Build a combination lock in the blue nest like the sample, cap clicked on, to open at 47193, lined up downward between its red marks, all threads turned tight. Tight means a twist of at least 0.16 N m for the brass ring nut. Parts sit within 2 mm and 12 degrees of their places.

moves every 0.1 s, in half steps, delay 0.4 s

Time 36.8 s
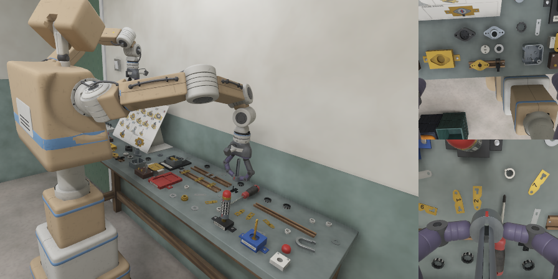C520 R535608455499600500429500570025t500477630i500519630e495521424 L405563580500600500572500430126t500575646i500426647e350491577

B481464500
B484468500
B486473500
B489479500
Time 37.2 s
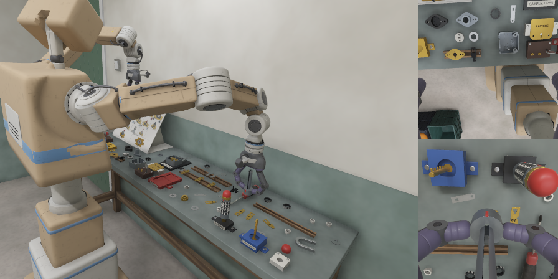C520 R542608434499600500429500570025t500477630i500519630e503521402 L413563558500600500572500430126t500575646i500426647e357492555

B492485500
B496491500
hold
hold
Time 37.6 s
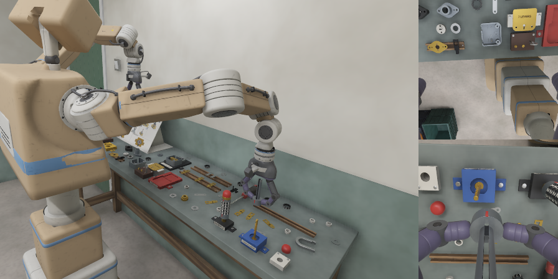C520 R547608420499600500429500570025t500477630i500519630e508521387 L417563545500600500572500430126t500575646i500426647e362492540

hold
hold
hold
R494498491
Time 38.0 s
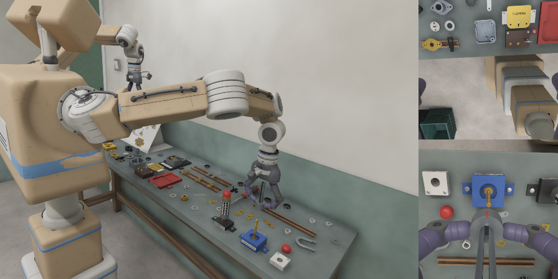C520 R548608417499600500429500570025t500477630i500519630e509521382 L418563541500600500572500430126t500575646i500426647e364492536

R490500486
Ri500489495
R495498495
hold
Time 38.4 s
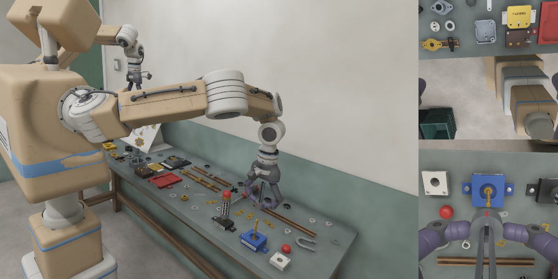C520 R548608417499600500429500570025t500477630i500519630e509521382 L418563541500600500572500430126t500575646i500426647e364491535

hold
hold
hold
hold
hold
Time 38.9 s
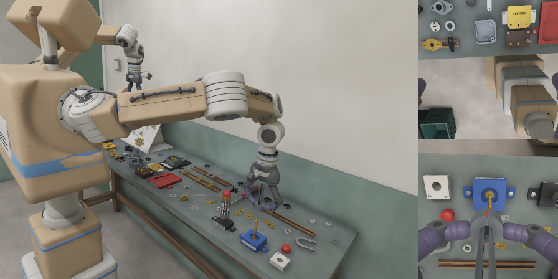C520 R547609415499600500429500570025t500477630i500519630e509522380 L418563542500600500572500430126t500575646i500426647e364491536

hold
R498494499
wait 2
R496496499
hold
R496500499
R497516503
R498534509498498501500
R499542511e510530528
R499540511498498501500e508532523
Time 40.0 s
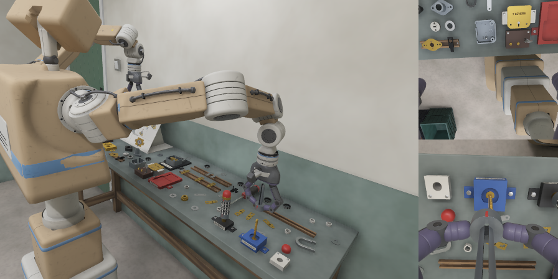C520 R547609415499600500429500570025t500477630i500519630e509522380 L418563541500600500572500430126t500575646i500426647e364491536

R497528505e506526515
R496514501e504518507 L496498499
R496508499
R496508499
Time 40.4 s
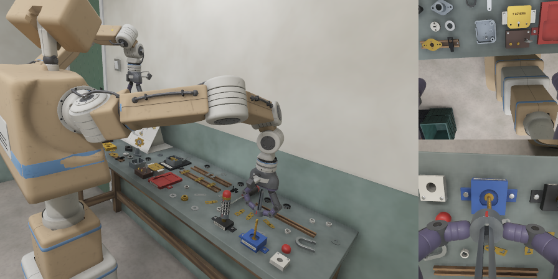C520 R547615416499600499428500569025t500477630i500519630e510525383 L418563542500600500572500430126t500575646i500426647e364492535

hold
hold
hold
R496508499
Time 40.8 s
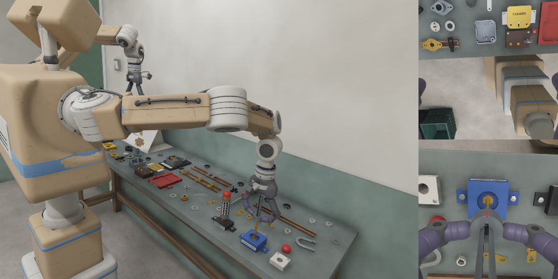C520 R547621417499600498428500569025t500477630i500519630e511530384 L418563542500600500572500430126t500575646i500426647e364491536

R496522499
R498528499
R498528501
R496528501500502500500e505532509
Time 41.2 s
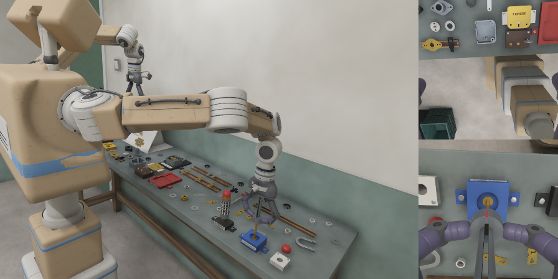C520 R547622417499600498428500569025t500477630i500519630e511530384 L418563542500600500572500430126t500575646i500426647e364491536

R496530499
R497530497500502500500
R498526499501502498500
R496514499
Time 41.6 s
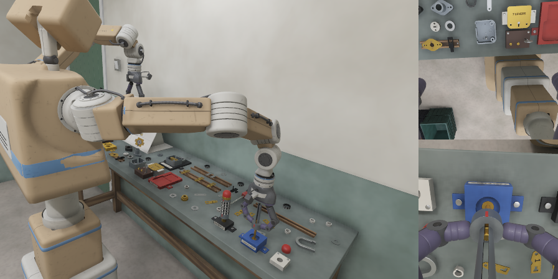C520 R548628417498600498428500569025t500477630i500519630e512533385 L418563542500600500572500430126t500575646i500426647e364491536

hold
R496496501500500500500
hold
hold
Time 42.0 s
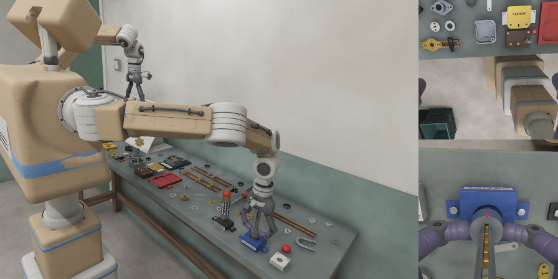C520 R548635417499600498429500570025t500477630i500519630e512539386 L418563542500600500572500430126t500575646i500426647e364492535

hold
hold
R496498499
R496502499
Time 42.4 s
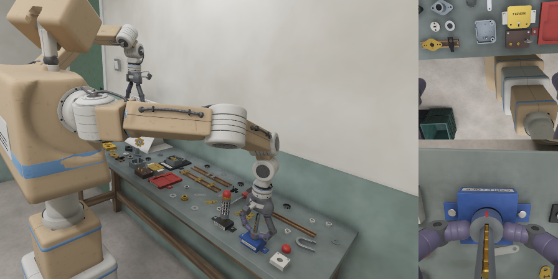C520 R547636417499600499429500570025t500477630i500519630e512540386 L418563542500600500572500430126t500575646i500426647e364492535

R496502499
R498502499
R498500499
hold
hold
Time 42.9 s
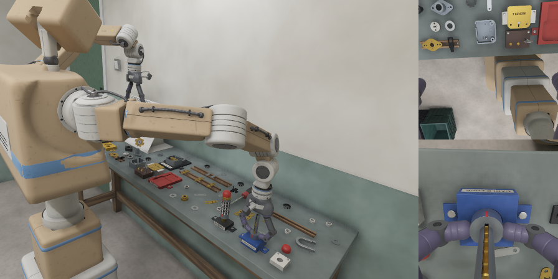C520 R547637417499600499429500570025t500477630i500519630e512540386 L418563542500600500572500430126t500575646i500426647e364492535

hold
R498496499
hold
R496496501
hold
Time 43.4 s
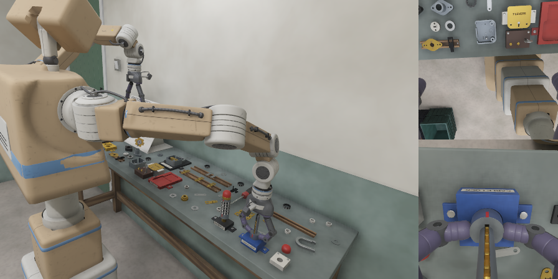C520 R548637417499600499429500570025t500477630i500519630e512540386 L418563542500600500572500430126t500575646i500426647e364492535

R494498500
hold
R495496497
R497494497
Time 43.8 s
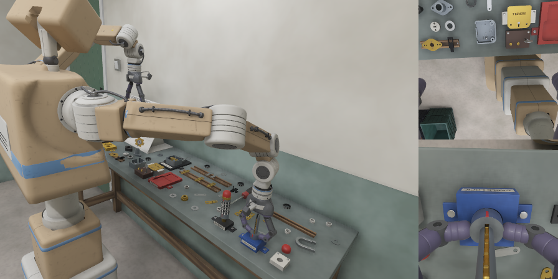C520 R548637417499600498429500570025t500477630i500519630e512540386 L418563542500600500572500430126t500575646i500426647e364492535

R499496498
R498496501
hold
hold
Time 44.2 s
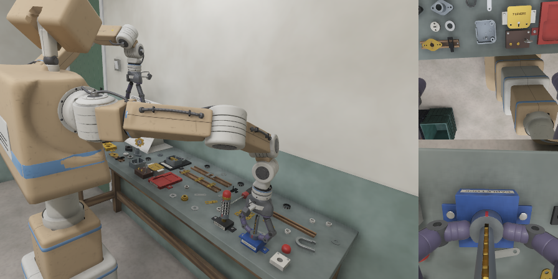C520 R547637417499600499429500570025t500477630i500519630e512540386 L418563542500600500572500430126t500575646i500426647e364492535

R496496499
hold
hold
R496498499
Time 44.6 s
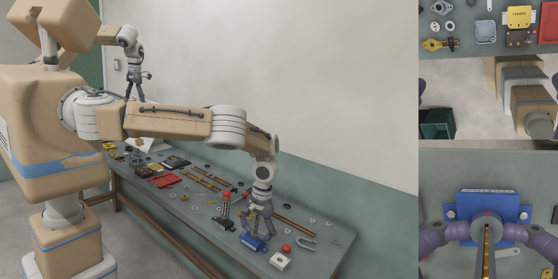C520 R548637417499600499429500570025t500477630i500519630e512540386 L418563542500600500572500430126t500575646i500426647e364492535

R496500499
R496500499
R496500499
hold
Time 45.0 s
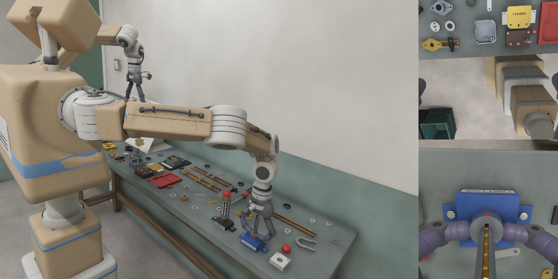C520 R547637417499600499429500570025t500477630i500519630e512540386 L418563542500600500572500430126t500575646i500426647e364492535

hold
hold
Rt500504498i500492496
Rt500502500i500497499
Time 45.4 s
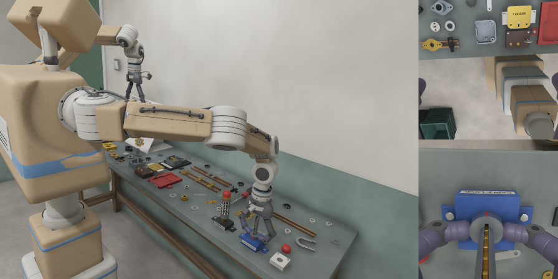C520 R547638417499600499429500570025t500477630i500519630e512541386 L418563542500600500572500430126t500575646i500426647e364492535

Rt500499500i500501500
Rt500497500i500503500
Rt500496500i500503500
hold
R498496501
Ri500501500
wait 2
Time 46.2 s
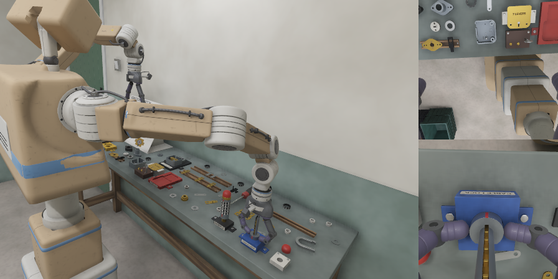C520 R547638417499600498429500570032t500473630i500522631e512541386 L418563542500600500572500430126t500575646i500426647e364492535

hold
R496472499t500501500i500499500
R496446499
R496420499t500503500i500501500
R494404502
R489396511500502500500
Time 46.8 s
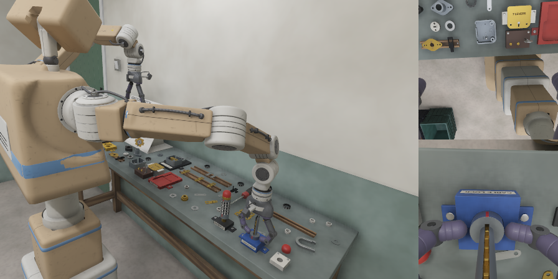C520 R547638417499600498429500570034t500472630i500523631e512541386 L418563542500600500572500430126t500575646i500426647e364492535

R478404527500508500500e493444514
R453432558498516501500e494452533
R431464589498524501500e495466553
R417486607500530500500e497480567
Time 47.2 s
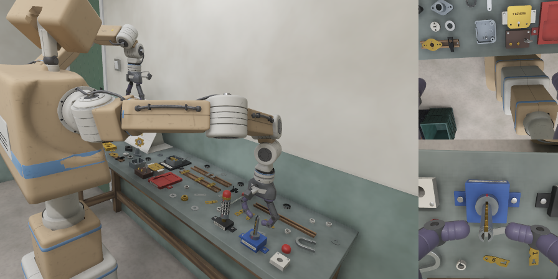C520 R547620417499600499429500570032t500475630i500524631e512533382 L418563542500600500572500430126t500575646i500426647e364492535

R415496608500532500500e493484576
R411498611500532500500e490488586
R415498608502530499500e485496591
R413498610502532501500e478500597
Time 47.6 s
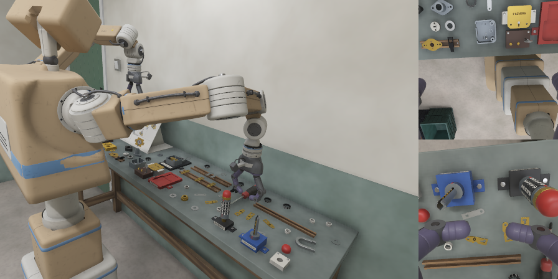C520 R537609431500600499439501579032t500475630i500524631e510524387 L418563542500600500572500430126t500575646i500426647e364492535

R413498610502532501500e468498604
R413498610502532499500e457498604
R415498609502532499500e449504605
R417498607502530499500
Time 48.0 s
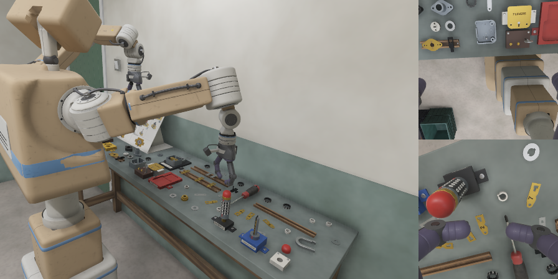C520 R519609455500600499459501591032t500475630i500524631e508521403 L418563542500600500572500430126t500575646i500426647e364491535

R418506605502530499500
R427532592502526499500
R446560568502520499500
R469582539502512499500
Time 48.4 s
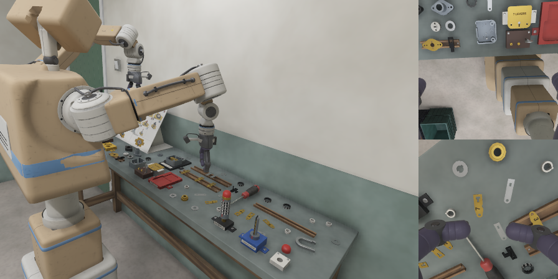C520 R501609478500600499481501598032t500475630i500524631e500520425 L418563542500600500572500430126t500575646i500426647e364492535

R487590514
R498576499
R501554496504500499500
R501526496
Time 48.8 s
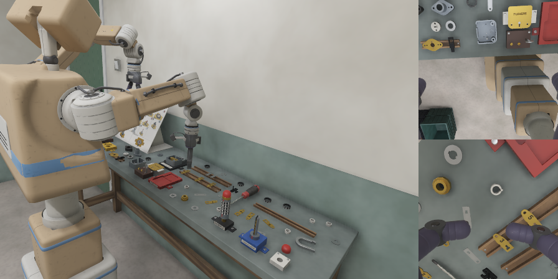C520 R487618497500600499499501600032t500475630i500524631e485528445 L418563542500600500572500430126t500575646i500426647e364491535

hold
R501496496500500500500
hold
R499498496
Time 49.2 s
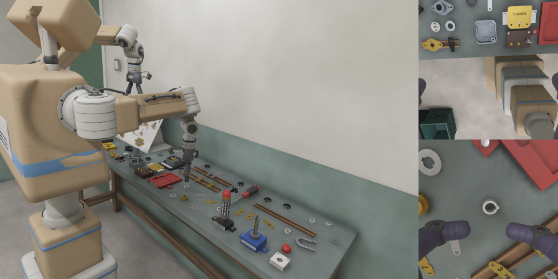C520 R487633498500600500500500600032t500475630i500524631e482540448 L418563542500600500572500430126t500575646i500426647e364491535

hold
hold
R499496496
hold
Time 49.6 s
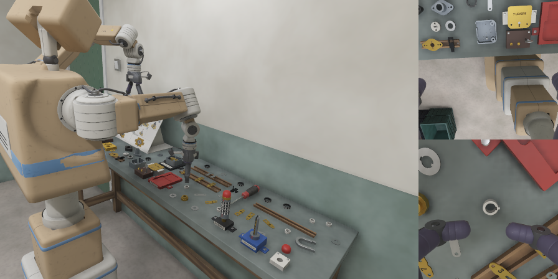C520 R487633498500600500500500600032t500475630i500524631e483541448 L418563542500600500572500430126t500575646i500426647e364491536

hold
R500498494
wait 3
R499506496500530500500t500501499i500498499
R498516499500560500500t500503499i500494498
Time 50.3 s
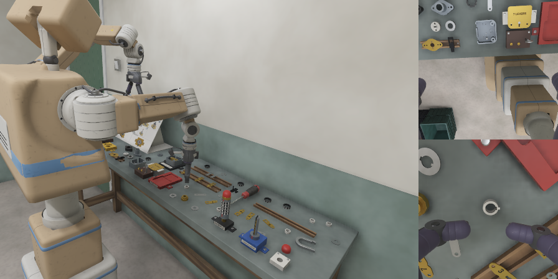C520 R487633498500600500500500600032t500475630i500524631e483541448 L418563542500600500572500430126t500575646i500426647e364491535

R496524499500580500500t500501499i500498499
R496526501502584499500t500503499i500495498
R496530499502574499500t500499501i500502501
R495532497500556500500
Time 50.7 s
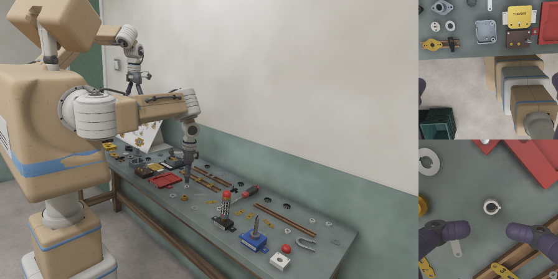C520 R487634498500600500507500600032t500475630i500524630e483542448 L418563542500600500572500430126t500575646i500426647e364491535

R497526497500530500500
R499518496i500502501
R499508496
hold
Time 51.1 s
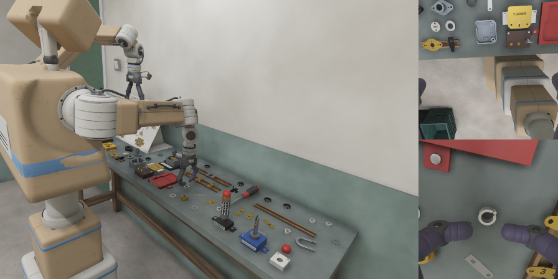C520 R487640498500600500561500580025t500478629i500520629e481549449 L418563542500600500572500430126t500575646i500426647e364491535

hold
Rt500506500i500496500
hold
Ri500495500
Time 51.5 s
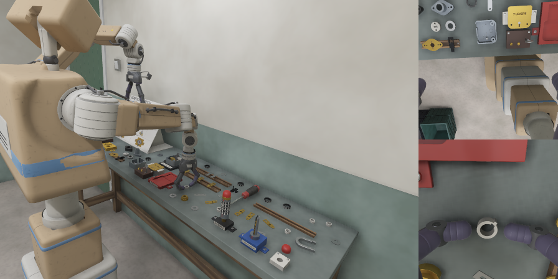C520 R486645499500600500571500571029t500476630i500522630e478553450 L418563542500600500572500430126t500575646i500426647e364491535

Rt500502500i500496500
Rt500502500i500496500
hold
Rt500500501i500500501
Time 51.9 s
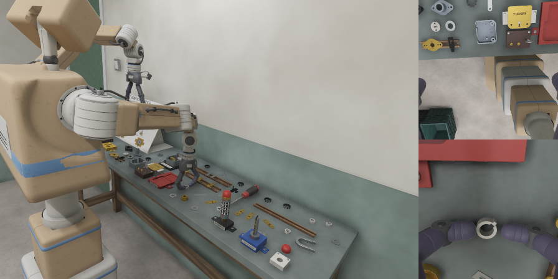C520 R487645499500600500571500571021t500481630i500519630e478553450 L418563542500600500572500430126t500575646i500426647e364491535

Rt500500499i500498499
Rt500501499i500496498
hold
Rt500503499i500495498
Ri500496499
hold
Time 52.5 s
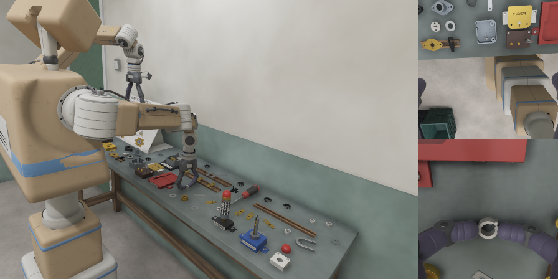C520 R487645499500600500571500571016t500483630i500516630e478553450 L418563542500600500572500430126t500575646i500426647e364491535

R498494494
R498474494t500503499i500496499
R498452494
R497428495e518450497
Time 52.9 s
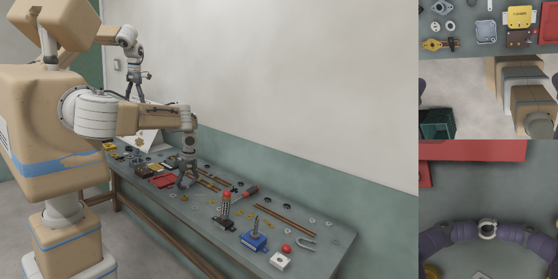C520 R487645499500600500571500571015t500483629i500514629e478553450 L418563542500600500572500430126t500575646i500426647e364491535

R498410494e516434492
R498400494e512424497
R498400494t500503499i500495498e499420496
R500398492500498500500e496416493
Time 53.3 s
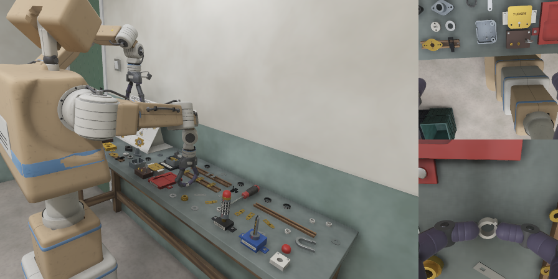C520 R487640499500600500570500571014t500484629i500515630e480550449 L418563542500600500572500430126t500575646i500426647e364491535

R506400484500492500500e500420484
R523410463500472500500e519426462
R543426437501450498500e538434440
R561454411501432496500e554446415
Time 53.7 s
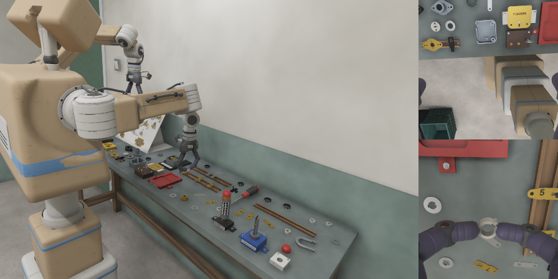C520 R487620499500600501570499571014t500484630i500515630e484534447 L418563542500600500572500430126t500575646i500426647e364491535

R574482396501420496500e559464404
R576496391500414494500e554476399
R576498391500412492500e545482397
R576498391500412492500e541496396
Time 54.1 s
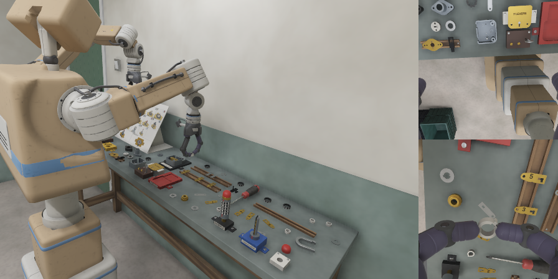C520 R491602492501600502555498583014t500484630i500514630e489517438 L418563542500600500572500430126t500575646i500426647e364491535

R575498393498414492500e533506398
R577498393497412490500e527514398
R576498395497412488500e517516402
R574498396496412486500e512524406
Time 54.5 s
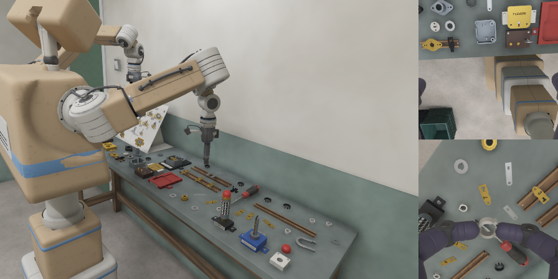C520 R508600470505600505496495600014t500484630i500514630e501510415 L418563542500600500572500430126t500575646i500426647e364492535

R575496393496412486500e505526410
R576496395496414485500e499528418
R572500398494416485500e496530429
R560518414494428487500e499536449
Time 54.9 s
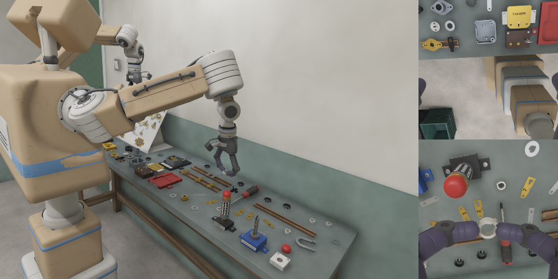C520 R525600447507599508437498578014t500484630i500514630e507513391 L418563542500600500572500430126t500575646i500426647e364492535

R545538436495446489500e501540467
R524546467496470493500e505536486
R507540488
R498520499
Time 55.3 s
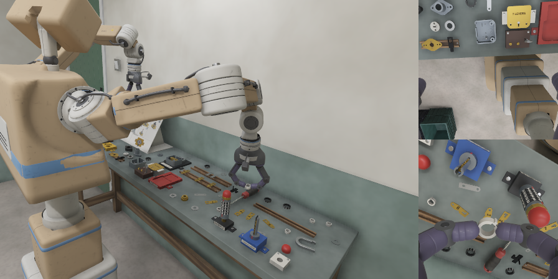C520 R541600425510599512404506526014t500484630i500514630e507519372 L418563541500600500572500430126t500575646i500426647e364492535

hold
R496496501501500498500
R496496501
hold
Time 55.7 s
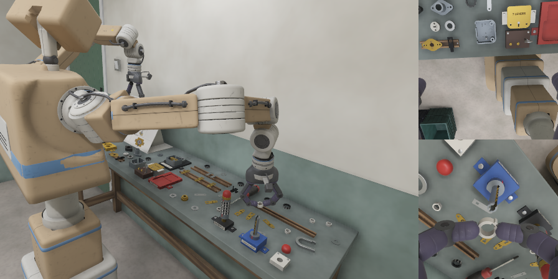C520 R548609416511599512401511500014t500484630i500514630e507526367 L418563542500600500572500430126t500575646i500426647e364492536

hold
hold
hold
hold
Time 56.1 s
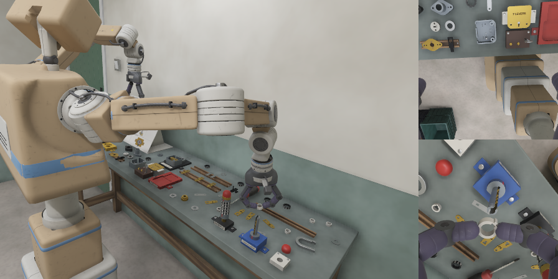C520 R548610416512598513401512500014t500484630i500514630e507527366 L418563542500600500572500430126t500575646i500426647e364492536

R494496502
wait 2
R496496501
hold
R496498501
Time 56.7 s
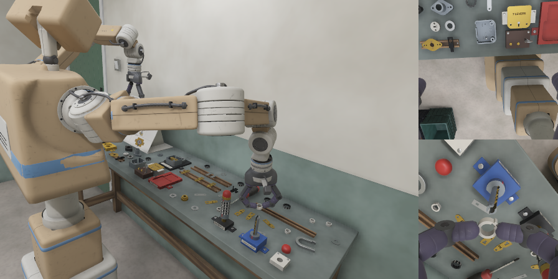C520 R547610416512598513401512500014t500484630i500514630e507527366 L418563542500600500572500430126t500575646i500426647e364492536

R496512499
R496528499500502500500e506520507
R498532499e505524505
R497526497500502500500e505522505
R496514499e503514505
R496504499e502506506
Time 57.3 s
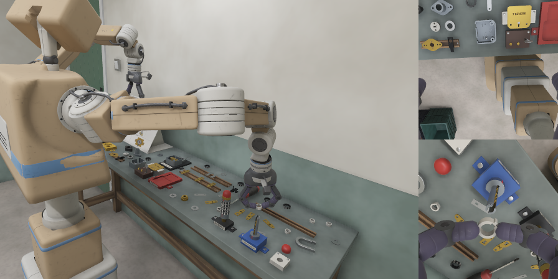C520 R547612417512598513401512500014t500484630i500514630e507527366 L418563542500600500572500430126t500575646i500426647e364492536

R496500501e502504508
Re503506505
hold
R500498500
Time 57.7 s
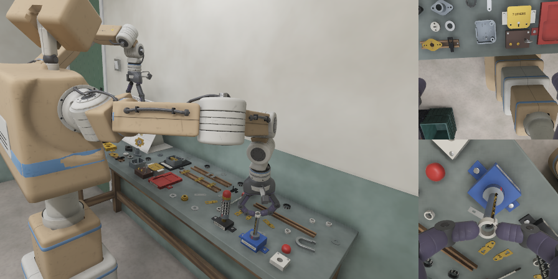C520 R547618416512599513401512502014t500484630i500514630e508532366 L418563542500600500572500430126t500575646i500426647e364491536

R501498502497500503500
R499496502493500506500
R498498501490500509500
R496498501487500512500
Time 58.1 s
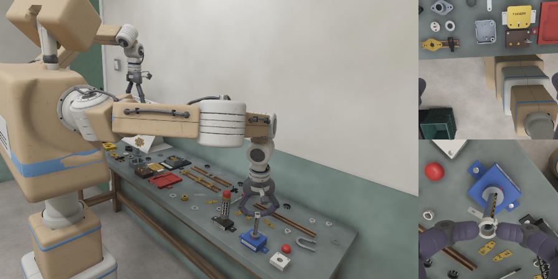C520 R547618416512598513401512502014t500484630i500514630e508533366 L418563542500600500572500430126t500575646i500426647e364491536

R496500499487500512500
R496500499489500511500
R496498501491500506500
R496496501
